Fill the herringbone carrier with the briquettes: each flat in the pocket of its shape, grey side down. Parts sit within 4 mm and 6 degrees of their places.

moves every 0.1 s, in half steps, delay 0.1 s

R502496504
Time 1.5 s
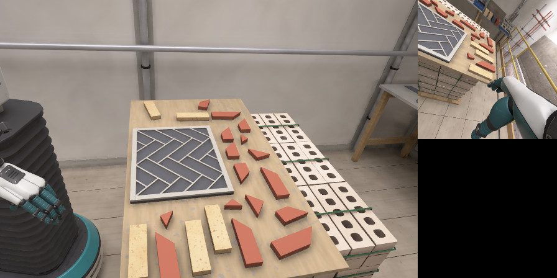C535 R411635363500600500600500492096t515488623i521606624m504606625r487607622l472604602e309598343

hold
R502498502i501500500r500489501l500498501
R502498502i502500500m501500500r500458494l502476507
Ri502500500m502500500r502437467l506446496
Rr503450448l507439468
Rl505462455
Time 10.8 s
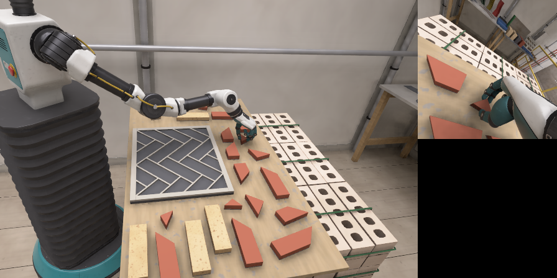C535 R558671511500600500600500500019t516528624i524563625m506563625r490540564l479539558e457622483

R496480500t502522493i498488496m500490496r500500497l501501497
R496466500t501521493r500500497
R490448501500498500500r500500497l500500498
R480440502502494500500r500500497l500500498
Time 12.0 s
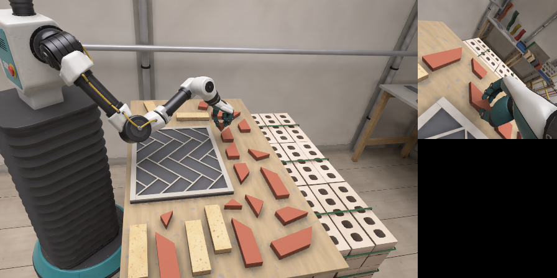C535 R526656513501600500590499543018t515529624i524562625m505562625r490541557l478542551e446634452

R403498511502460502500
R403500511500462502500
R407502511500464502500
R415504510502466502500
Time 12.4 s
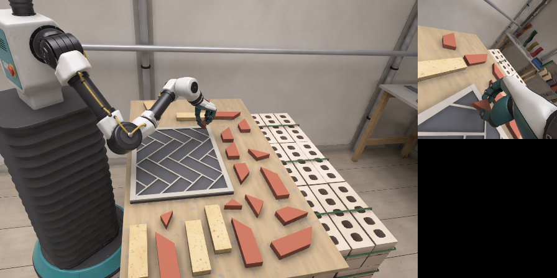C535 R508656515501600500577499563018t515529624i524562625m505562625r490543556l478542551e443632440

R431504509502472502500
R449504506500480500500
R472502504500490500500
hold
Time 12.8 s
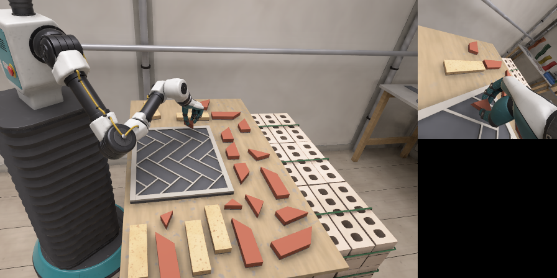C535 R495658516501600500565499576018t515529624i524562625m505562625r490543556l478542551e440629430

hold
hold
hold
hold
R500498504
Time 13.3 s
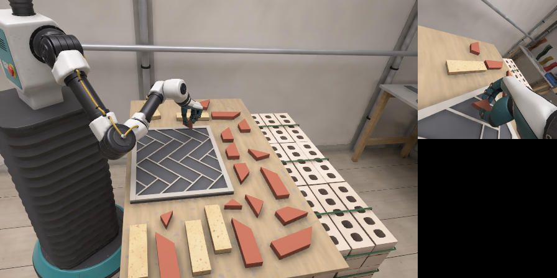C535 R495658516501600500565499576018t515529624i524562625m505562625r490543556l478542551e440629430

R500498506
hold
hold
hold
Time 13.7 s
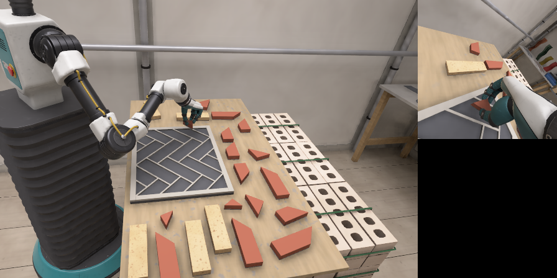C535 R495658517501600500565499576018t515529624i524562625m505562625r490543556l478542551e439630431

B500501498
B500507491
B500516479
B501525465
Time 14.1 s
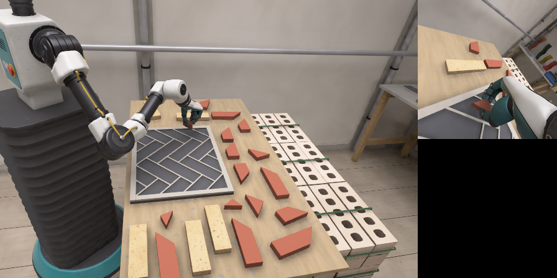C535 R495658515500600501566499575018t515529624i524562625m505562625r490543556l478542551e438630431

B502534453
B502542442
B502548434
B503551428
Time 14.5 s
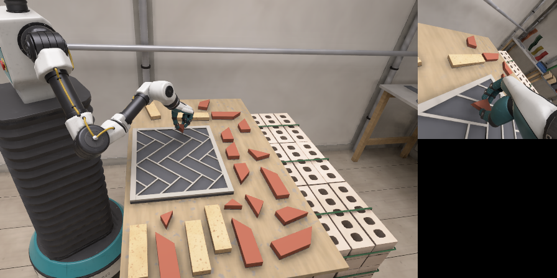C535 R482658504501600500578499563018t515529624i524562625m505562625r490543556l478542551e411631431

B504554424
B505556421
B504555423
B504553425
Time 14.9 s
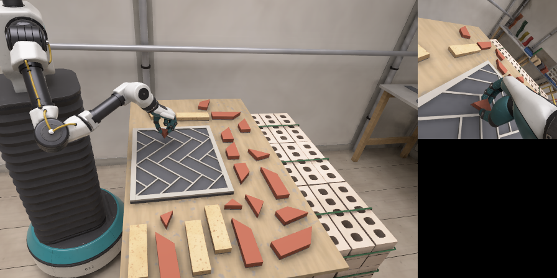C535 R465658492501600500590499544018t515529624i524562625m505562625r490543556l478542551e380630437

B503549431
B503544439
B502537448
B501529460
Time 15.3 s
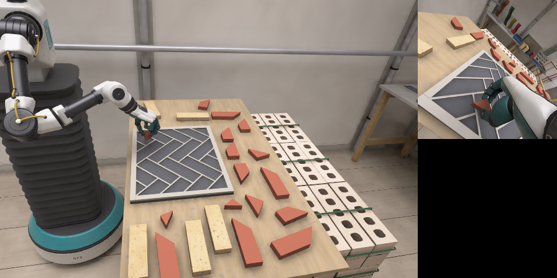C535 R450658487501600500596499526018t515529624i524562625m505562625r490543556l478542551e356629447

B500520472
B500510486
hold
hold
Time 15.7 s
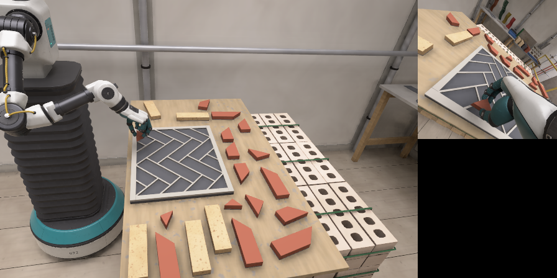C535 R445658485501600500598499521018t515529624i524562625m505562625r490543556l478542551e349629450

hold
hold
hold
hold
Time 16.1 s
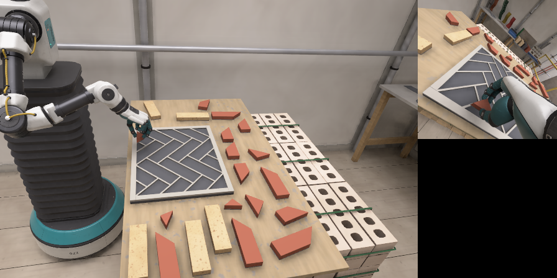C535 R446658485501600500598499521018t515529624i524562625m505562625r490543556l478542551e349630451

hold
hold
hold
hold
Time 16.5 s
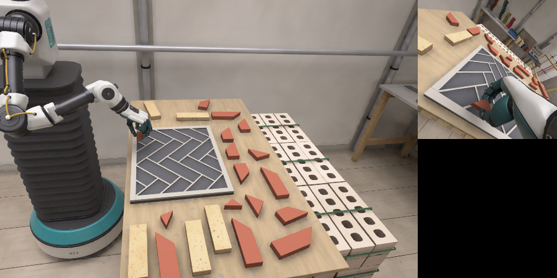C535 R446658485501600500598499521018t515529624i524562625m505562625r490543556l478542551e349630451

R500508500
R498520496
R498528496500502500500
R500526496
